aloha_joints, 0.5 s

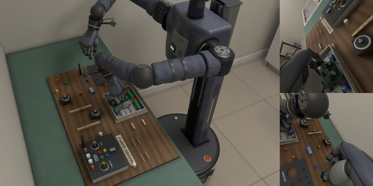R joints 114 75 -111 123 88 -52 14, 470 -253 165, 0 1 -100, 81 59 0, 8, tips 15 31 124, 16 62 126, 6 44 74, -10 40 66, -21 39 59. L joints 92 -4 -109 78 100 -110 167, 442 0 48, -20 0 -98, 0 -100 0, 8, tips 18 -31 107, 18 -62 108, 6 -45 62, -10 -43 56, -22 -42 51. Torso joints 632. Base. Camera 764 894 1018, -32 -64 -69, -90 44 1
[1.602, -0.068, -1.897, 1.363, 1.738, -1.928, 2.917, 0.08, 0.018, -0.031, 0.107, 0.018, -0.062, 0.108, 0.006, -0.045, 0.062, -0.010, -0.043, 0.056, -0.022, -0.042, 0.051, 1.985, 1.314, -1.941, 2.150, 1.534, -0.903, 0.238, 0.08, 0.015, 0.031, 0.124, 0.016, 0.062, 0.126, 0.006, 0.044, 0.074, -0.010, 0.040, 0.066, -0.021, 0.039, 0.059, 0.632, 0.000, 0.000, 0.000]

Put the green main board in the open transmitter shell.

[1.589, -0.028, -1.880, 1.467, 1.651, -1.882, 2.987, 0.00, 0.018, -0.036, 0.104, 0.019, -0.056, 0.105, 0.006, -0.045, 0.062, -0.010, -0.042, 0.056, -0.021, -0.041, 0.051, 1.986, 1.314, -1.941, 2.151, 1.534, -0.905, 0.239, 0.08, 0.015, 0.031, 0.124, 0.015, 0.062, 0.126, 0.006, 0.044, 0.074, -0.010, 0.040, 0.066, -0.021, 0.039, 0.059, 0.632, 0.000, 0.000, 0.000]
